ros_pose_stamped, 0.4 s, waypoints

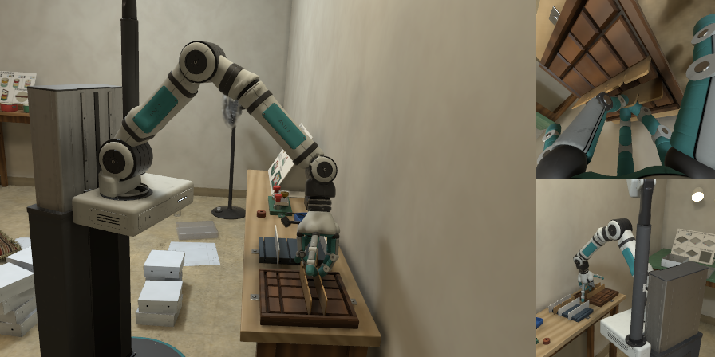R 642 -26 59, 13 -32 -94, 93 36 1, 2, tips 0 -6 146, 112 -36 129, 6 8 145, -7 9 146, -112 -36 129. Base. Camera 798 -960 551, -30 92 -27, 94 33 7
pose: {position: {x: 0.6425, y: -0.0255, z: 0.0592}, orientation: {x: 0.560, y: 0.810, z: -0.095, w: 0.148}}
gripper: {position: 0.0024}
thumb: {thumb_x: 0.0000, thumb_y: -0.0062, thumb_z: 0.1456}
index: {index_x: 0.1119, index_y: -0.0361, index_z: 0.1293}
middle: {middle_x: 0.0063, middle_y: 0.0084, middle_z: 0.1453}
ring: {ring_x: -0.0067, ring_y: 0.0085, ring_z: 0.1456}
little: {little_x: -0.1118, little_y: -0.0361, little_z: 0.1293}
base: {forward: 0.0000, left: 0.0000, turn_left: 0.000}

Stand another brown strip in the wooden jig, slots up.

pose: {position: {x: 0.6426, y: -0.0255, z: 0.0551}, orientation: {x: 0.560, y: 0.810, z: -0.095, w: 0.148}}
gripper: {position: 0.0000}
thumb: {thumb_x: 0.0000, thumb_y: 0.0011, thumb_z: 0.1411}
index: {index_x: 0.1121, index_y: -0.0361, index_z: 0.1291}
middle: {middle_x: 0.0024, middle_y: 0.0032, middle_z: 0.1416}
ring: {ring_x: -0.0029, ring_y: 0.0040, ring_z: 0.1421}
little: {little_x: -0.1121, little_y: -0.0361, little_z: 0.1291}
